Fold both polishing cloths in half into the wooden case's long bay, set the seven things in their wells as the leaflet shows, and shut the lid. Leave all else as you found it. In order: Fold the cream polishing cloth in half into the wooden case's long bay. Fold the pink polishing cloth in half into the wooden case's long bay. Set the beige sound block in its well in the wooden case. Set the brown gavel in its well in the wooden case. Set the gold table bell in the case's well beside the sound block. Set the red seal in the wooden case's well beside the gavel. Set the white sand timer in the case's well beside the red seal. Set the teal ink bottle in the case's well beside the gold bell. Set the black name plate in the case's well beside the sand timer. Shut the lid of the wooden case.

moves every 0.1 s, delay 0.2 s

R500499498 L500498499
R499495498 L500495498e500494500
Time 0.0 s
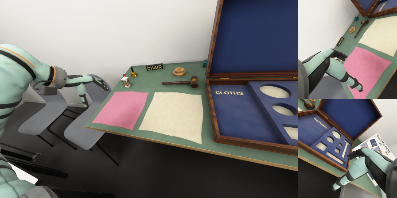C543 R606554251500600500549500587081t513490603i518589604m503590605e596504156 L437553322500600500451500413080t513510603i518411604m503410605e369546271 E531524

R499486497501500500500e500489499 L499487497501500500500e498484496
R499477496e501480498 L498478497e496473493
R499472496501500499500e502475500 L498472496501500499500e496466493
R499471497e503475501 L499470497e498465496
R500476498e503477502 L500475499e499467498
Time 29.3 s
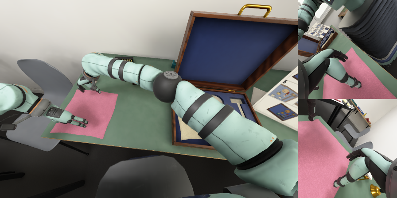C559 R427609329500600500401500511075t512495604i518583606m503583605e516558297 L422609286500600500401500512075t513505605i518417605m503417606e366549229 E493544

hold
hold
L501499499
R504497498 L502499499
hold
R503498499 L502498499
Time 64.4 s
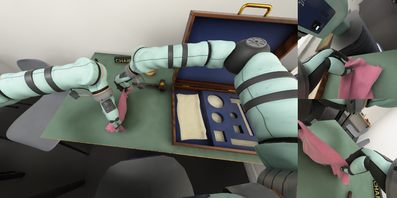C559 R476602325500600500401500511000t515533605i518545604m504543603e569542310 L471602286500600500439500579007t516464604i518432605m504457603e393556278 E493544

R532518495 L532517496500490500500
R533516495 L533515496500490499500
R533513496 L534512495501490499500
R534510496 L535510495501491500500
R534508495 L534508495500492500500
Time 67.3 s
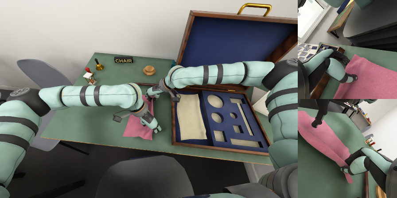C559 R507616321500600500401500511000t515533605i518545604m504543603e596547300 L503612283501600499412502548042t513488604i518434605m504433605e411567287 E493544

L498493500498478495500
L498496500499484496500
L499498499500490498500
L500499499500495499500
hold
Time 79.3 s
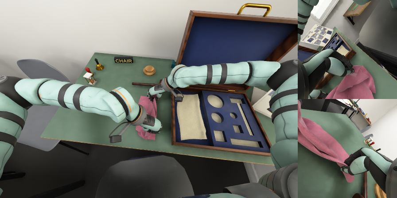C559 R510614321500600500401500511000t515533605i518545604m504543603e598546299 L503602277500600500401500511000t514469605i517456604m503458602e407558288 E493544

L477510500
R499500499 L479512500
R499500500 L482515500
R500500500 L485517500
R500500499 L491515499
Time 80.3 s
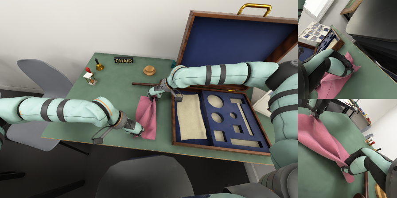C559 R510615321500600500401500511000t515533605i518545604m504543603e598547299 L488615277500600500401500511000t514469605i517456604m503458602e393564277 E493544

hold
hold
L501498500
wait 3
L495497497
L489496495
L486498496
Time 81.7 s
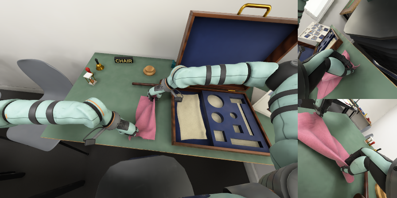C559 R510615322500600500401500511000t515533605i518545604m504543603e598547299 L482615277500600500401500511000t514469605i517456604m503458602e387563271 E493544

hold
hold
L504492501500500506500
L507484502501500512500
L510482502502500517500
L511484501502500519500
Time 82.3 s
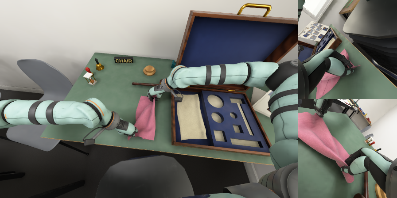C559 R510615322500600500401500511000t515533605i518545604m504543603e599547299 L482613277494600500401494511000t514469605i517456604m503458602e392559277 E493544

L510485501502500519500
L509486501502500519500
L509488501502500519500
L509490500502500519500e546473516
L509491500502500519500e548475511
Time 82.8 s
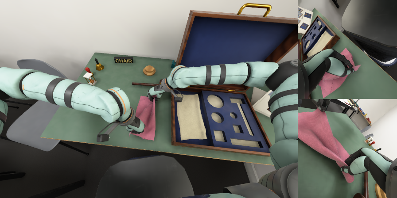C559 R510615321500600500401500511000t515533605i518545604m504543603e598547299 L486606279460591504409460510000t514469605i517456604m503458602e415541292 E493544

L508491500502500519500e548475507
L508492499502500519500e546477504
L507493499502500518500
L505494500502500514500
L503496499501500509500
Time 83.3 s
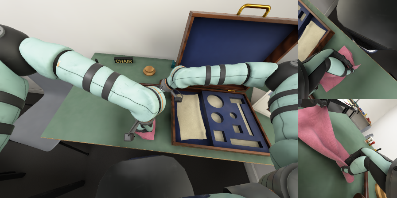C559 R510616321500600500401500511000t515533605i518545604m504543603e598547299 L490601279430571507430429508000t514469605i517456604m503458602e440527296 E493544

L501498499501501504500
L500498499
L499498499500500500500
hold
hold
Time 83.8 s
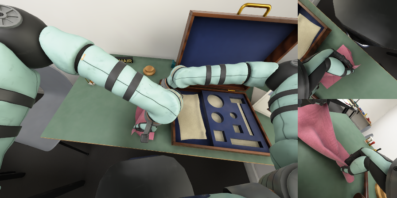C559 R510615321500600500401500511000t515533605i518545604m504543603e598547299 L491599279422562509439421507000t514468605i517456604m503458602e446525295 E493544

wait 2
L499499499
L498499499
hold
L499499498
hold
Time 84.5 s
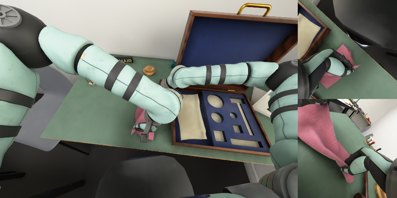C559 R510615321500600500401500511000t515533605i518545604m504543603e598547299 L491600279422562508439421507000t514468605i517456604m503458602e446525295 E493544

hold
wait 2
R495493499 L493500500500500495500
R490488499 L486501500499500489500
R487486499 L482502499498500485500
R487488499 L481505499498500484500
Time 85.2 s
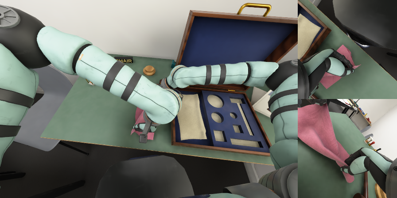C559 R508614322500600500401500511000t515533605i518545604m504543603e596546300 L489600279425566508435424507000t514468605i517456604m503458602e438527295 E493544

R489491499 L484508499499500483500
R492495499 L488509498499500483500
R496498499 L492510497498500483500
R499500499 L495511497498500482500
R502503499 L499512497498500482500
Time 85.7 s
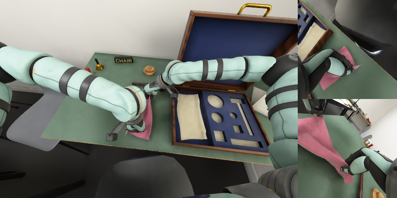C559 R503610322500600500401500511000t515533605i518545604m504543603e594545302 L482605279449586506415449509000t514468605i517455604m503458602e413540291 E493544

R505505499 L503512497498500482500e469538480
R509506499 L507511497498500483500
R511507498 L511510497499500484500
R513507498 L514508497499500485500
R513505498 L515505497499500487500
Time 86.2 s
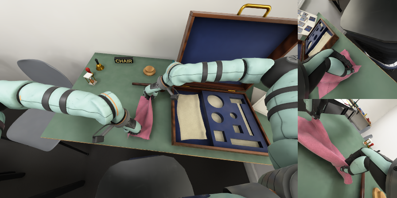C559 R506613322500600500401500511000t515533605i518545604m504543603e596547300 L484612278480598502403480511000t514468605i517455604m503458602e398558282 E493544

R511503498 L513503497499500490500
R508501498 L511502498499500493500
R505500499 L506500498500500496500
L502499498
hold
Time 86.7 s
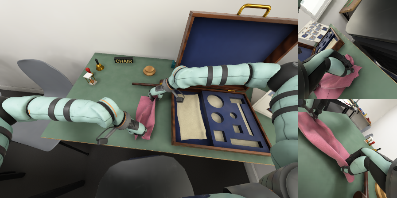C559 R512616321500600500401500511000t515533605i518545604m504543603e600548298 L492615277499600500401499511000t514468605i517455604m503458602e397567279 E493544

hold
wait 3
L501499499
hold
hold
hold
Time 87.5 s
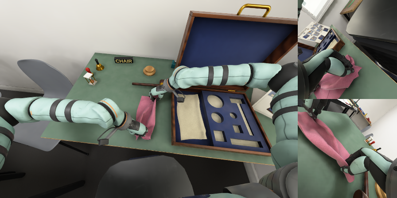C559 R512616322500600500401500511000t515533605i518545604m504543603e600548298 L492616277500600500401500511000t514468605i517455604m503458602e397567279 E493544

L500498499t498507500i500491501m500489503
L500497499t498514499i500484500m500484503
Lt498520499i500479500m500481502
L500496499t500518500i500483500m500482501
L501491500500500499500t500511500
L504486502m500494500
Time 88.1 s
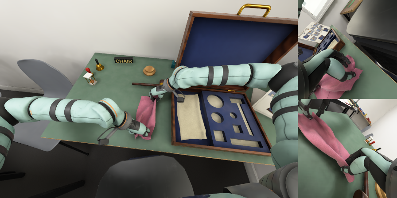C559 R512616321500600500401500511000t515533605i518545604m504543603e600548298 L492615277500600500401500511036t512485604i517435605m503437605e397567279 E493544

L507484504500500499500t500501500i500499500
L511485507500500498500
L514488509499500497500
L515491510500500497500
L515496510500500497500
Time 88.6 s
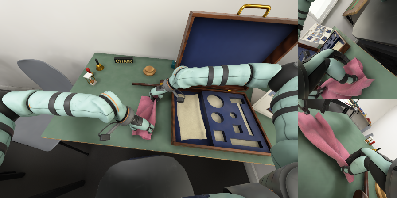C559 R512616322500600500401500511000t515533605i518545604m504543603e600548298 L497608280503600499401503511046t512490604i517431605m503432605e400563283 E493544

L515501510500500497500
L511505507
L506506504
L503504502
hold
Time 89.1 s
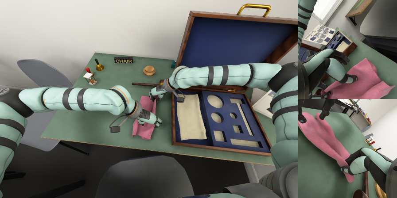C559 R512616321500600500401500511000t515533605i518545604m504543603e600547298 L504609285507600499401507511046t512490604i517431605m503432605e406565285 E493544

hold
hold
L500504500500500499500
L500510501
L500513501500500499500
L500513500
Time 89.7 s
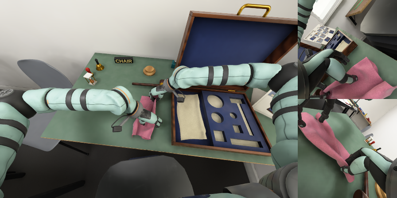C559 R512616321500600500401500511000t515533605i518545604m504543603e600548298 L504611286508600499401508511046t512490604i517431605m503432605e406568284 E493544

L500511499500500499500
L499508499
L499504499
hold
L500499499
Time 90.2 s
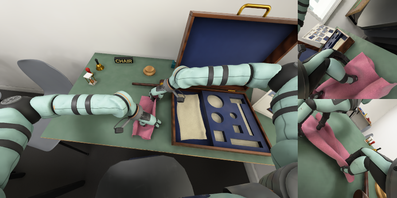C559 R512616321500600500401500511000t515533605i518545604m504543603e600548298 L504618286509600499401509511046t512490604i517431605m503432605e406572282 E493544

hold
Lt501493500i500507500m500506500
Lt502482501i501508502m500510502
Lt502482501i502508502m500511501
Lt502481499i501510500m500512499
Li500513498m500514497
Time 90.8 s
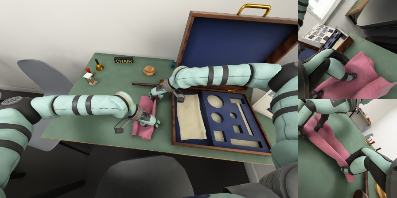C559 R512616321500600500401500511000t515533605i518545604m504543603e600548298 L504618286509600499401509511025t514477605i519438607m503440607e406572282 E493544

Li499513498m500513497
Li499512498m500510497
Li499509498
hold
hold
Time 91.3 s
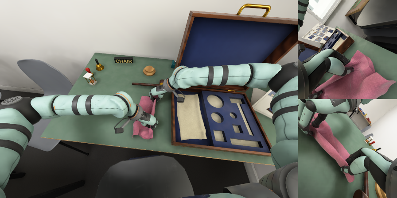C559 R512616321500600500401500511000t515533605i518545604m504543603e600548298 L504618286509600499401509511000t515466604i518454605m503456603e406572283 E493544

hold
R498492499 L499492499
R495485499 L497485499
R491478500 L493477500501500501500
R488471501 L490470500501500502500
R483465502 L487463501500499503500
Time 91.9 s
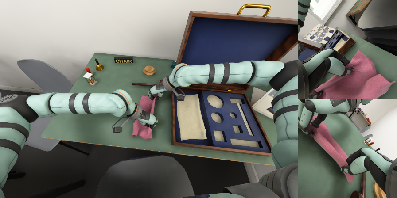C559 R510610322500600500401500511000t515533605i518545604m504543603e599545298 L503612287508600499401508511000t515467604i518455605m503457603e404568283 E493544

R479461502 L484459501
R477460502 L482459501500500502500
R475461502e478479509 L480460501500501503500
R475464503 L480463502500501503500
R477469502 L482467502500500503500
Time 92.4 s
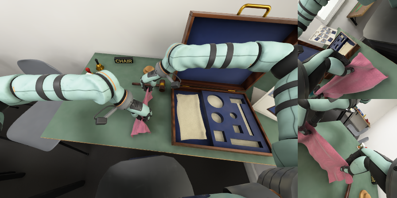C559 R499591323500600500401500511000t515533605i518545604m504543603e591534302 L494592288504600500401504511000t515467604i518455605m503457603e397550283 E493544

R484477502 L487475501
R490485501 L492484500500500501500
R495492499 L496493500500500501500
L499497499
hold
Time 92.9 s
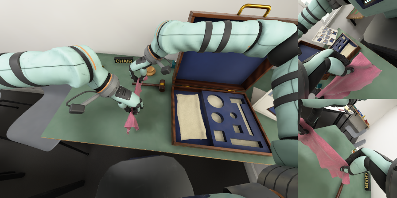C559 R491580325500600500401500511000t515533605i518545604m504543603e584529304 L487581289501600500401501511000t515467604i518455605m503457603e393541280 E493544

hold
hold
hold
hold
hold
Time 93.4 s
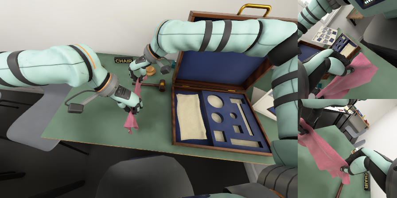C559 R491580325500600500401500511000t515533605i518545604m504543603e584529304 L487580289500600500401500511000t515467604i518455605m503457603e393541279 E493544

hold
hold
hold
hold
hold
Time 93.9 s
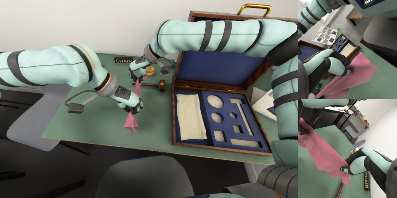C559 R491580325500600500401500511000t515533605i518545604m504543603e584529304 L487580289500600500401500511000t515467604i518455605m503457603e393541280 E493544

hold
hold
hold
hold
hold
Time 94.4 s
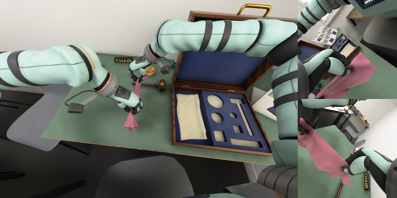C559 R491580325500600500401500511000t515533605i518545604m504543603e584529304 L487580289500600500401500511000t515467604i518455605m503457603e393541280 E493544

hold
hold
hold
hold
hold
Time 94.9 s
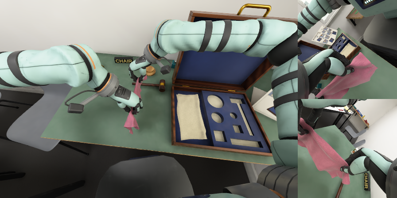C559 R491580325500600500401500511000t515533605i518545604m504543603e584529304 L487580289500600500401500511000t515467604i518455605m503457603e393541280 E493544

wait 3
R489499501 L489499500
R477501503 L477501501
R469508503 L469508501
R470516502 L470516502
R484525500501501500500 L484526501
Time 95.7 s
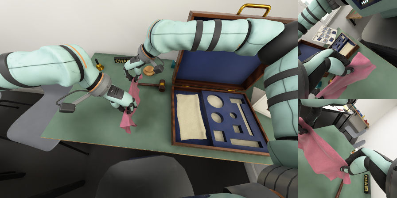C559 R482582326500600500401500510000t515533605i518545604m504543603e576530307 L479582289501600500401501510000t515467604i518455605m503457603e386542273 E493544

R502531499 L501532499
R517531498 L517531498
R527528498 L527528497
R533523497e526512494 L533522496
R536517496e529508491 L536517496
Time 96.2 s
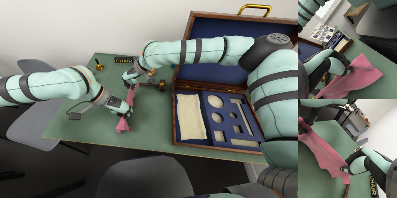C559 R484598326500600501401500511000t515533605i518545604m504543603e577539308 L481599289500600500401500511000t515467604i518455605m503457603e388553274 E493544

R538512495e532507488 L538512496
R539507496e532504486 L540507496
R539502496 L541501496
R540498497 L541497496
R539493497 L540492496
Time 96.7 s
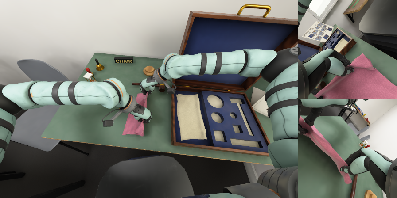C559 R505605325500600501401500511000t515533605i518545604m504543603e595541301 L501605288500600500401500511000t515467604i518455605m503457603e406560286 E493544

R538489497 L539489497500500498500
R537487497 L538486497
R537487498 L537486497500500497500
R537488498 L537488497
R537491498 L537490498500500497500
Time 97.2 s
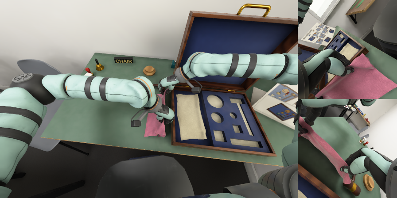C559 R526600324500600501401500511000t515533605i518545604m504543603e611538288 L522601287502600499401502511000t515467604i518455605m503457603e426558294 E493544

R536496498 L537495498500499497500e533507502
R534500498 L535500497501499497500
R532504498 L532504497501500497500
R530508498 L530507498500500496500
R528511498 L528510498500500496500
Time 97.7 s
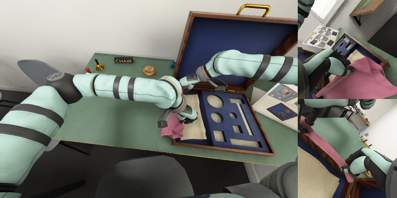C559 R546599323500600501401500511000t515533605i518545604m504543603e621535275 L542600286506600499401506511000t515467604i518455605m503457603e443560295 E493544

R526512498 L526512497500500496500
R525513498 L525513498500500496500
R523513498 L523513498500500496500
R521513498 L521514497500499496500
R519513498 L519513497500499496500
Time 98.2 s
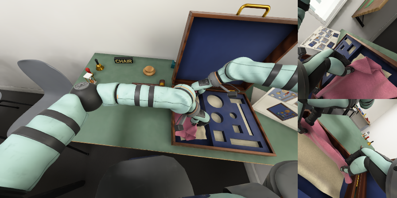C559 R560607322500600501401500511000t515533605i518545604m504543603e625536268 L556607286512599498401512511000t515467604i518455605m503457603e455568292 E493544

R515510498 L515510498500500497500
R511507498e500500499 L510507498500500498500
R505503498e499499501 L505503498500500498500
hold
R499498499
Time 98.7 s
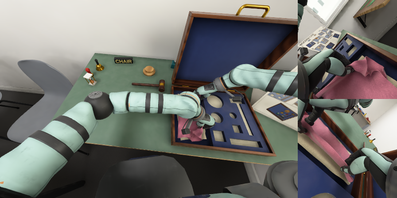C559 R568613322500600501401500511000t515533605i518545604m504543603e625536266 L564613285517599498402517511000t515467604i518455605m503457603e461573289 E493544

hold
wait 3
L498498499
hold
hold
hold
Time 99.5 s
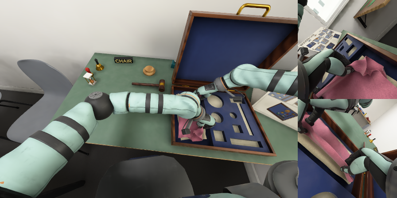C559 R568612321500600500401500511000t515533605i518545604m504543603e625535266 L564613285517598498402517510000t515467604i518455605m503457603e461573289 E493544

Rt497493499i500508501m500511502 Lt498508500i500492501m500489503
R500498499t496486499i500515501m500519503 L500498499t497515500i499484501m501481503
Rt497480499i500521501m500519502 Lt497521499i499478500m501479502
R500497499t499487500i500513500 L500497499t499513500i500487500m500488500
R500497499i500505500 Lt500506500i500496500m500496500
R501496499 L501497498t501500500
